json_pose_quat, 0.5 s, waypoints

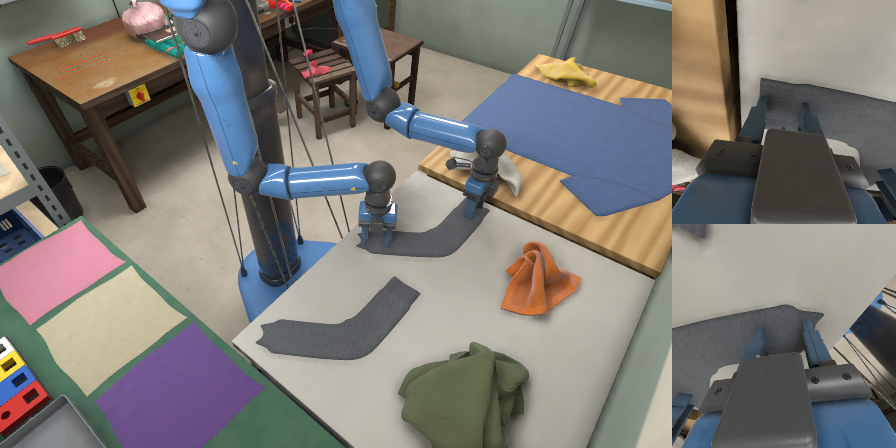R 365 -46 163, 0 0 -100, -87 -50 0, 50. L 522 218 164, 1 0 -100, -3 -100 0, 46. Base. Camera 780 -716 1047, -44 53 -72, 79 61 -3
{"right": {"position": [0.365, -0.046, 0.163], "rotation": [0.001, -0.865, 0.501, -0.001], "gripper": 0.050}, "left": {"position": [0.522, 0.218, 0.164], "rotation": [0.000, -1.000, 0.017, -0.003], "gripper": 0.046}, "base": [0.000, 0.000, 0.000]}

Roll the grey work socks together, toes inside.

{"right": {"rotation": [0.000, -0.866, 0.501, 0.000]}, "left": {"position": [0.522, 0.218, 0.163], "rotation": [0.000, -1.000, 0.018, -0.002]}}
